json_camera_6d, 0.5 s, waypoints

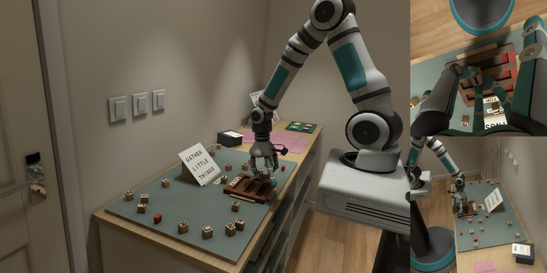R 237 159 1121, 8 97 23, -98 3 20, 22, tips 0 -19 147, 106 -34 135, 10 14 146, -12 18 148, -106 -35 135. Base. Camera 566, 3 -95 -30
{"arm": {"position": [0.237, 0.159, 1.121], "rotation": [-0.185, 0.243, -0.952, -0.979, 0.034, 0.199], "gripper": 0.022, "thumb": [0.000, -0.019, 0.147], "index": [0.106, -0.034, 0.135], "middle": [0.010, 0.014, 0.146], "ring": [-0.012, 0.018, 0.148], "little": [-0.106, -0.035, 0.135]}, "base": [0.000, 0.000, 0.000]}

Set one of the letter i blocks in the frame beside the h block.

{"arm": {"position": [0.244, 0.161, 1.125], "rotation": [-0.187, 0.248, -0.951, -0.978, 0.039, 0.202], "gripper": 0.007, "thumb": [0.000, -0.015, 0.146], "index": [0.105, -0.034, 0.135], "middle": [0.010, 0.014, 0.146], "ring": [-0.009, 0.013, 0.147], "little": [-0.106, -0.035, 0.135]}, "base": [0.000, 0.000, 0.000]}
